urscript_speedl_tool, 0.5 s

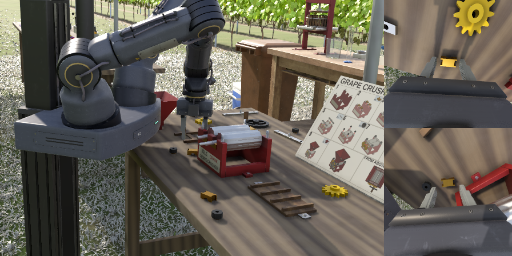R 22 457 1522, 0 100 0, 99 0 -13, 54. L 32 497 2022, 0 100 0, -77 0 -64, 54. Base. Camera 519, 1 27 96, 100 -4 0

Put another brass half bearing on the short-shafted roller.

speedl(in_tool([0.003, 0.002, 0.057, 0.00, 0.01, -0.07]), a=5) # right
rq_move(130) # right
speedl(in_tool([0.000, 0.000, 0.000, 0.00, 0.00, 0.00]), a=5) # left
rq_move(130) # left
set_base([0.000, 0.000, 0.000])
